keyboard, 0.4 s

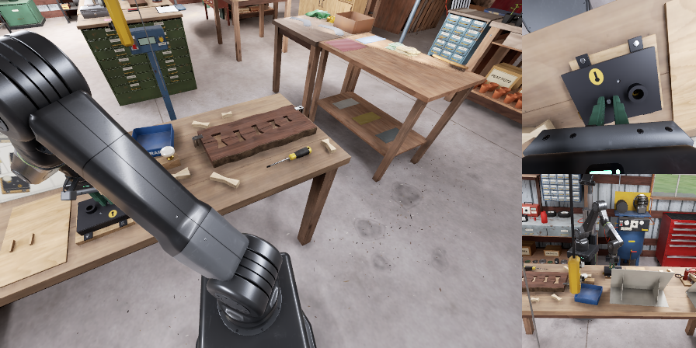R -505 603 423, 0 100 0, -97 0 -26, 15. Base. Camera 663, 0 74 67, 100 0 0

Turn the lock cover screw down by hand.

> q32 x15
